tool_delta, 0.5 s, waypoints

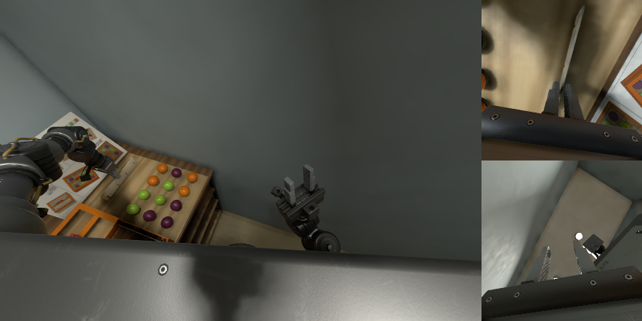R 122 299 158, -29 -94 19, -84 15 -51, 40. L -630 717 386, 0 100 -1, -96 1 27, 10. Base. Camera 780, 0 83 56, 100 0 0

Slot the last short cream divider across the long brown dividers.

R499501500500500500500 L500501506500500500500 B500500500
